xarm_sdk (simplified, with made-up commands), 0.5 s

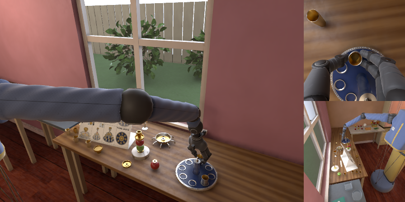R 856 -794 60, 27 -5 -96, -22 -97 -1, 27, tips 0 -26 177, 15 24 178, -15 24 178. Base. Camera -63 -1069 898, 75 49 -44, 53 -85 -4
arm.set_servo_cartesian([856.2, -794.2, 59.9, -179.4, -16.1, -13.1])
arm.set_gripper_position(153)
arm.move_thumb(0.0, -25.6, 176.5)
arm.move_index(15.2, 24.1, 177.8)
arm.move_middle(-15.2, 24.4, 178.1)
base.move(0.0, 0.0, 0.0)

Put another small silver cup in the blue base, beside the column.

arm.set_servo_cartesian([855.0, -795.0, 56.1, -179.1, -16.1, -13.2])
arm.set_gripper_position(70)
arm.move_thumb(0.0, -22.3, 175.7)
arm.move_index(15.2, 22.0, 177.1)
arm.move_middle(-15.2, 21.5, 177.4)
base.move(0.0, 0.2, 0.0)
